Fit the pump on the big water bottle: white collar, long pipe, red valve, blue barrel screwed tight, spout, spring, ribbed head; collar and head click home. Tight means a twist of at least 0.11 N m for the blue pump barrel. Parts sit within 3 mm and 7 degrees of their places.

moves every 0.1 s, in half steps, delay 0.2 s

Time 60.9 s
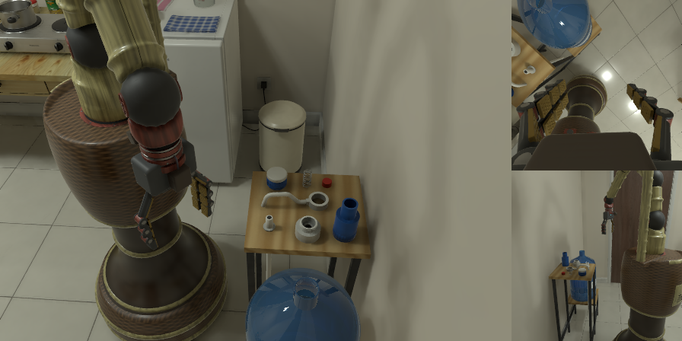C543 R467649375499600500432500426101e424514446

R584534555500488498500
R584534555500488498500
R584536555500490498500
R584536553500490498500
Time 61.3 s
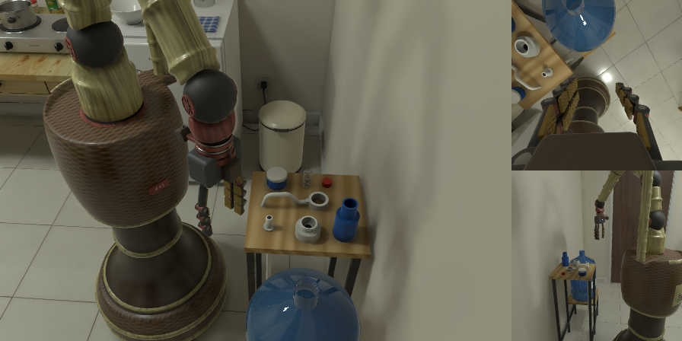C543 R485657387499600500439499421064e433517447

R582538553502488498500
R582540553502488496500
R580542553500488496500
R580544551500488498500
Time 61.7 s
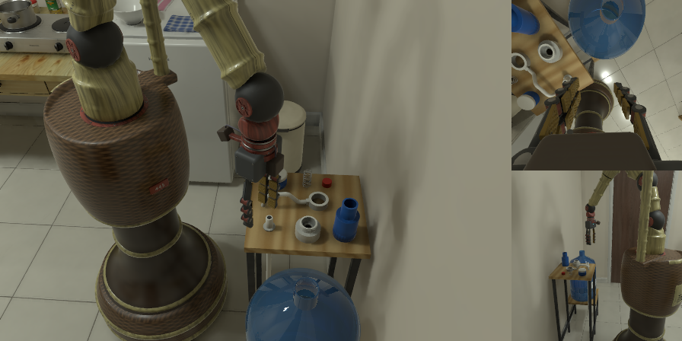C543 R501665398499600500445499416062e445522447

R578546551500490498500
R576552549500490498500
R570558547500488498500
R563564540502488496500
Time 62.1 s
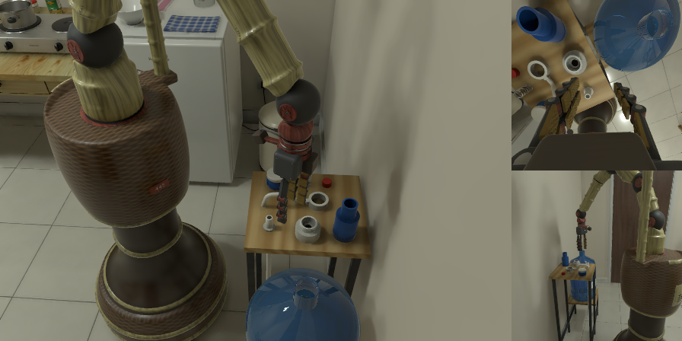C543 R519675409499600500452499412062e459530449

R539560525502492496500
R516548509500496498500
R502524500
R496506500
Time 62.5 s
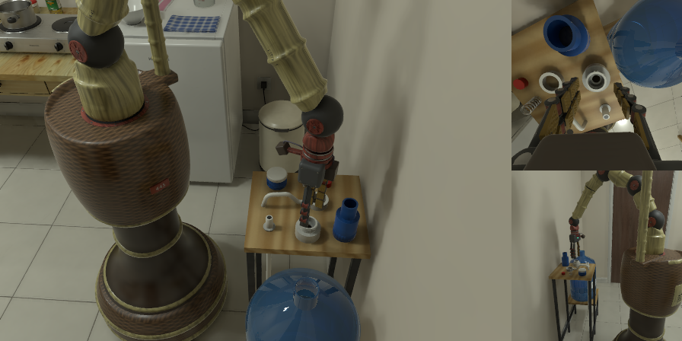C543 R533690418499600500459500409062e471540450

hold
hold
hold
hold
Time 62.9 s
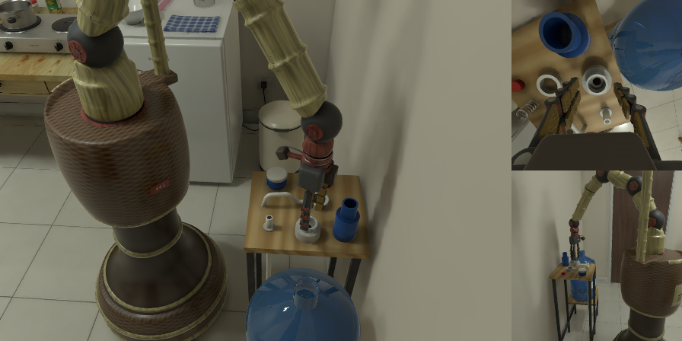C543 R533693418500600500459500409062e473542449

hold
R496494500
hold
R496494500
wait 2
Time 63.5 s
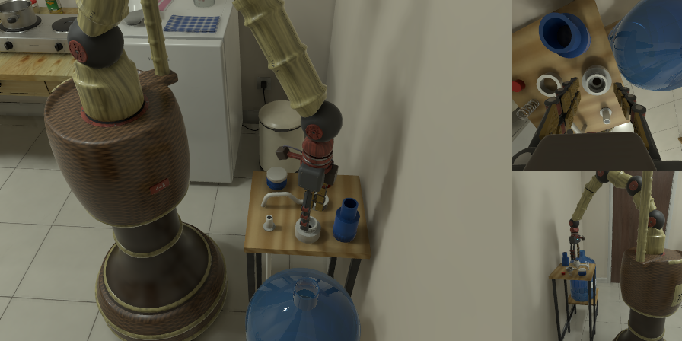C543 R533692418500600500459500409062e473542449

R498506500
R496516500500500498500
R496524502
R498526500500500498470
R498522500
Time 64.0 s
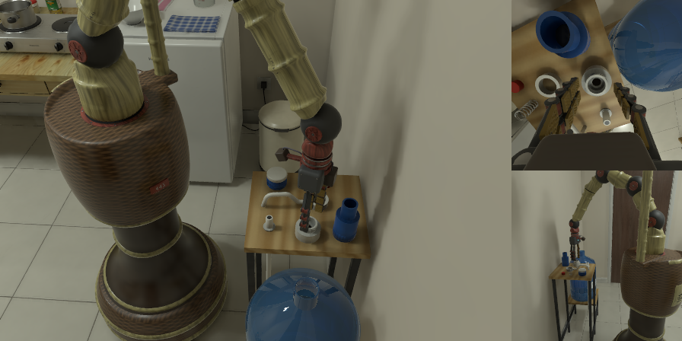C543 R532694418500600500459500409062e473543448

R498514500500500500500
R498504500
hold
hold
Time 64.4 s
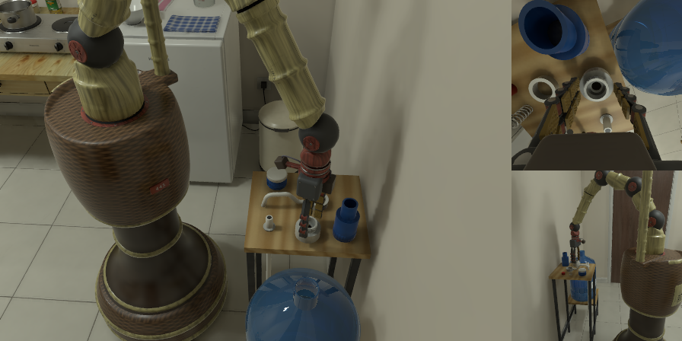C543 R533700418500600500459500409062e475546447

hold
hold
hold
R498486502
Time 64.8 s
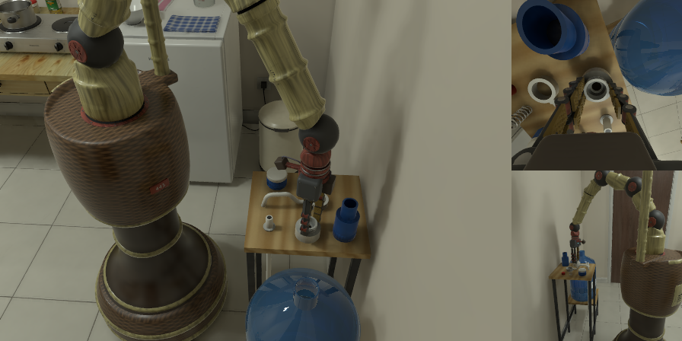C543 R532700418500600500459500409042e475547447

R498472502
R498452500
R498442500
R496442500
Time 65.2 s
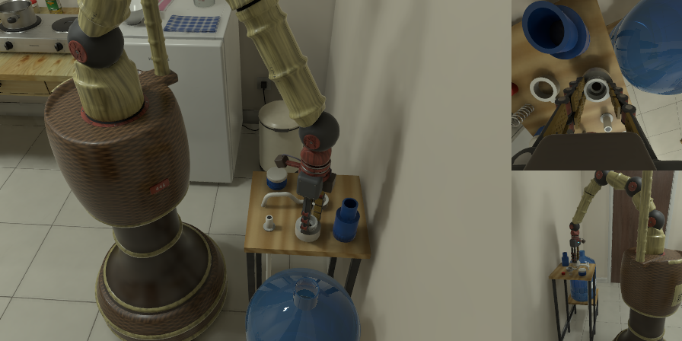C543 R532698418500600500459500409042e474545448

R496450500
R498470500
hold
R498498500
